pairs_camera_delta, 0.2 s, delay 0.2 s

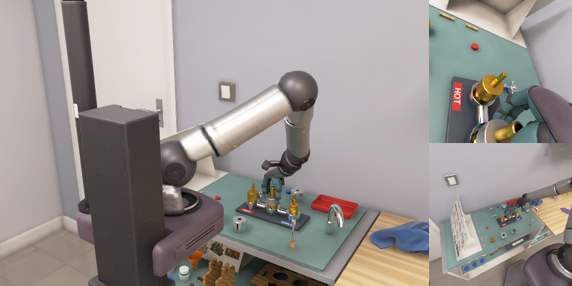R 208 197 1429, 1 95 31, -41 -28 87, 40, tips 16 18 124, 24 73 125, 6 73 126, -10 41 58, -22 41 52. Base. Camera 724, -1 -95 -32

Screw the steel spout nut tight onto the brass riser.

position x=+1 y=+1 z=+0 rotation rx=+0.6 ry=+55.1 rz=+18.1 grip=-15 thumb thumb_x=+2 thumb_y=+34 thumb_z=-10 index index_x=-2 index_y=-17 index_z=-4 middle middle_x=+0 middle_y=-18 middle_z=-6 ring ring_x=-1 ring_y=+1 ring_z=-1 little little_x=+0 little_y=+1 little_z=-2 | base forward=+0 left=+0 turn_left=+0.0
